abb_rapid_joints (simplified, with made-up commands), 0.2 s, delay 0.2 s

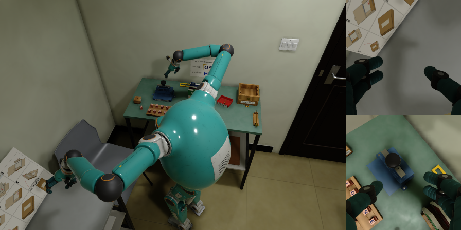R joints 59 109 -45 125 78 -67 145, 441 -434 232, 46 -19 -87, -20 -97 10, 60, tips 0 -39 146, 12 37 146, -12 38 147. L joints 78 130 -80 125 -107 59 -89, 340 597 224, 36 43 -83, -33 -78 -54, 60, tips 0 40 145, 12 -38 147, -12 -38 146. Torso joints 469. Base. Camera -471 708 1257, 44 -55 -70, -81 -59 -4
T_ROB_R: MoveAbsJ [58.9,109.0,-44.5,125.5,78.4,-67.4,144.7], v10, fine, tool0;
T_ROB_R: g_MoveTo 59.9;
T_ROB_R: Set_thumb [0.0,-39.4,145.9];
T_ROB_R: Set_index [11.5,37.5,146.1];
T_ROB_R: Set_middle [-11.5,37.7,146.8];
T_ROB_L: MoveAbsJ [77.8,129.8,-80.1,125.0,-107.5,58.7,-88.6], v10, fine, tool0;
T_ROB_L: g_MoveTo 60.4;
T_ROB_L: Set_thumb [0.0,39.6,145.0];
T_ROB_L: Set_index [11.5,-37.8,146.6];
T_ROB_L: Set_middle [-11.5,-38.0,146.3];
Set_torso [468.5];
Set_base [0.0,0.0,0.0];

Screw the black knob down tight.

Stop;
